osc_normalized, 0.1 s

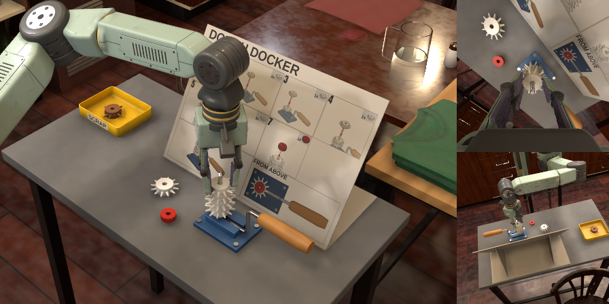R 572 -343 939, 0 0 -100, 64 -77 0, 38. Camera -169 -798 1723, 66 39 -64, 52 -85 1

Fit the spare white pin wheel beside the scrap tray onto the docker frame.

[0.000, 0.000, 0.000, 0.000, 0.000, 0.000, 0.27]
